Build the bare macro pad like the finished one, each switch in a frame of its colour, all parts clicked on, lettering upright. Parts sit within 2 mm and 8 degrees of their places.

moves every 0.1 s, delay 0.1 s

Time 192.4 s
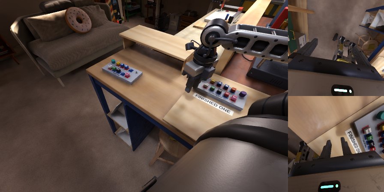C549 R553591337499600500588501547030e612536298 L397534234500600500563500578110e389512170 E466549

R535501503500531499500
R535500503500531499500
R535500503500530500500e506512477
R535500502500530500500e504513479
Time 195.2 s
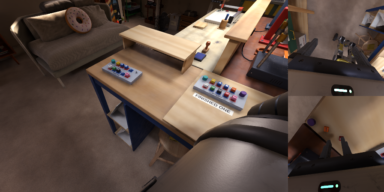C549 R657595319500600500406500467030e620544257 L397534234500600500563500578110e389512170 E466549

R524512490500525500500e500503507
R516512493500519500500
R508511497500513499500
R503507499500507499500
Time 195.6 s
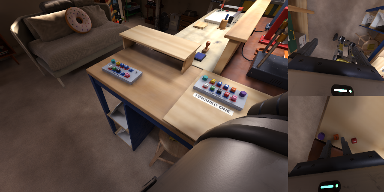C549 R666600316499600500400499501030e620545260 L397534234500600500563500578110e389512170 E466549

hold
hold
hold
R498509500499499500500
R496517500
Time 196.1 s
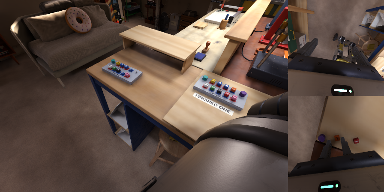C549 R666601316500600500400500505030e620546260 L397534234500600500563500578110e389512170 E466549

R497516500500499500500
R499509500
R500504500
R500501500500500500477
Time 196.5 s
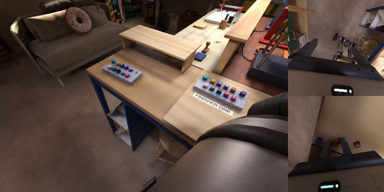C549 R665607316500600500400500503030e619548260 L397534234500600500563500578110e389512170 E466549

hold
hold
hold
R500499499
